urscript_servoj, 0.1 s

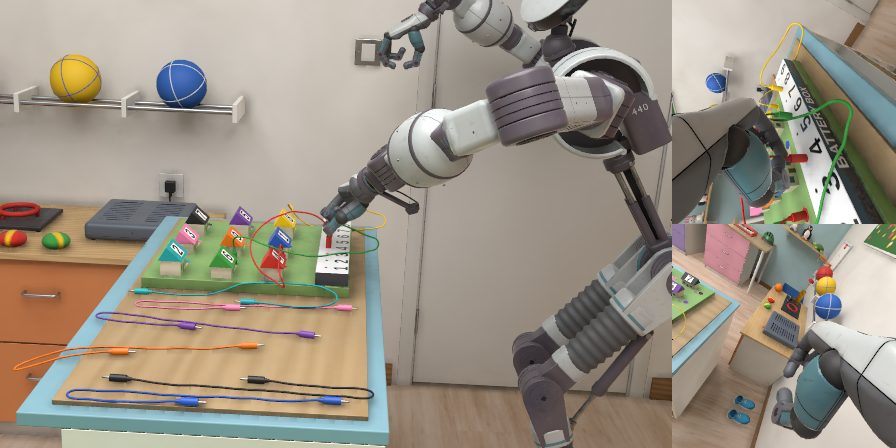R joints 150 95 -89 128 87 -85 34, 522 -457 401, 0 1 -100, 100 0 0, 8, tips 24 38 133, 27 78 136, 8 54 93. L joints -39 112 45 129 27 -24 11, 653 226 100, 63 14 -76, -22 98 -1, 0, tips 22 -52 131, 28 -65 135, 8 -54 86. Torso joints 402. Base. Camera 456 2134 688, 8 -96 -28, -99 -10 5
servoj([2.6231, 1.6531, -1.5556, 2.2338, 1.5236, -1.4890, 0.5856]) # right
rq_move(238) # right
set_thumb([0.024, 0.038, 0.133]) # right
set_index([0.027, 0.078, 0.136]) # right
set_middle([0.008, 0.054, 0.093]) # right
servoj([-0.6830, 1.9618, 0.7819, 2.2572, 0.4701, -0.4173, 0.1884]) # left
rq_move(255) # left
set_thumb([0.022, -0.052, 0.131]) # left
set_index([0.028, -0.065, 0.135]) # left
set_middle([0.008, -0.054, 0.086]) # left
set_torso([0.402])
set_base([0.000, 0.000, 0.0000])

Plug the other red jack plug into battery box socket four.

servoj([2.6226, 1.6466, -1.5559, 2.2308, 1.5227, -1.4898, 0.5886]) # right
set_thumb([0.024, 0.039, 0.133]) # right
set_middle([0.008, 0.054, 0.092]) # right
servoj([-0.7252, 1.9598, 0.7942, 2.2449, 0.4306, -0.4122, 0.2079]) # left
set_thumb([0.026, -0.064, 0.125]) # left
set_index([0.031, -0.052, 0.127]) # left
set_middle([0.008, -0.054, 0.084]) # left
set_base([0.000, 0.000, 0.0001])
